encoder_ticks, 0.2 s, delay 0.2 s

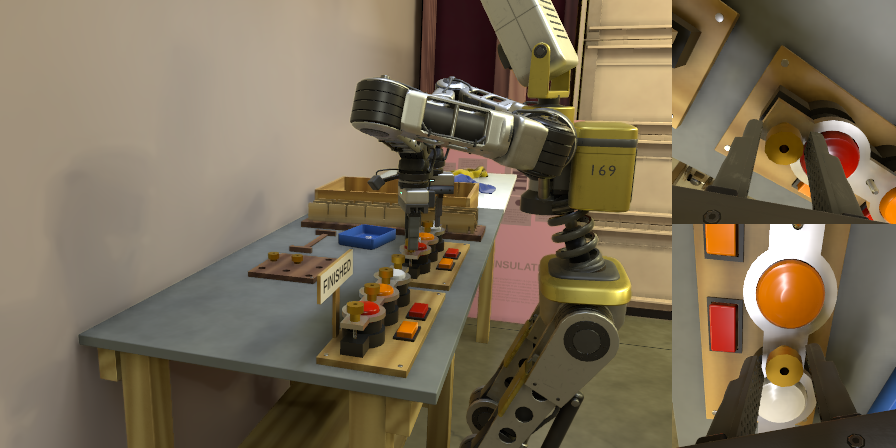R joints 110 36 -113 133 -86 72 -14, 295 -108 93, 0 0 -100, 95 30 0, 35. L joints 106 30 -110 129 -86 73 116, 298 82 89, 0 0 -100, 35 -94 -1, 35. Torso joints 410. Base. Camera 65 1339 417, 30 -93 -22, -95 -31 0
3295,2458,767,3562,1075,2863,1886,35,3258,2395,801,3521,1072,2877,3369,35,410,0,0,2048

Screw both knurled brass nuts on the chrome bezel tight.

3287,2463,776,3564,1070,2870,1308,35,3275,2387,785,3522,1077,2862,3856,35,411,0,0,2048
